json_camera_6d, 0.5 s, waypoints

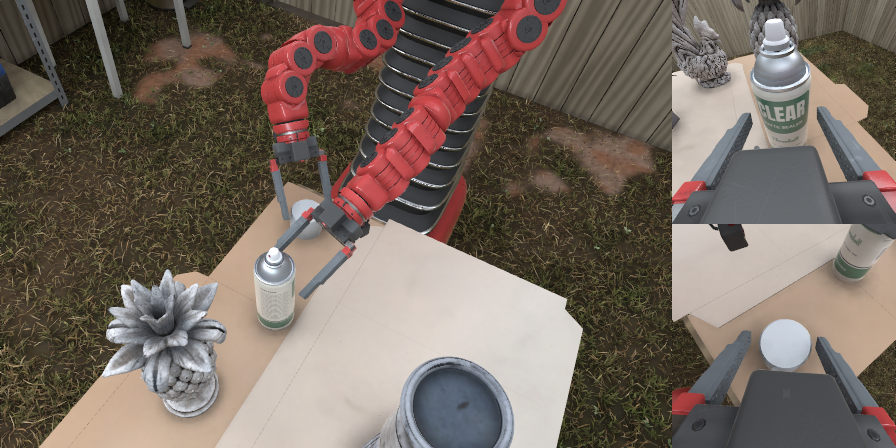R -57 -31 996, 18 96 20, -93 23 -28, 80. L -79 83 831, -69 71 -12, -69 -60 40, 80. Camera 1544, 8 -61 -79
{"right": {"position": [-0.057, -0.031, 0.996], "rotation": [0.314, 0.135, -0.940, -0.932, 0.234, -0.278], "gripper": 0.080}, "left": {"position": [-0.079, 0.083, 0.831], "rotation": [-0.210, -0.361, -0.909, -0.692, -0.602, 0.399], "gripper": 0.080}}

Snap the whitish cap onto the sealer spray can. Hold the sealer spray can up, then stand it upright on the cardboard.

{"right": {"position": [-0.055, -0.003, 1.013], "rotation": [0.307, 0.130, -0.943, -0.934, 0.231, -0.272], "gripper": 0.080}, "left": {"position": [-0.107, 0.114, 0.828], "rotation": [-0.210, -0.359, -0.909, -0.691, -0.604, 0.398], "gripper": 0.080}}
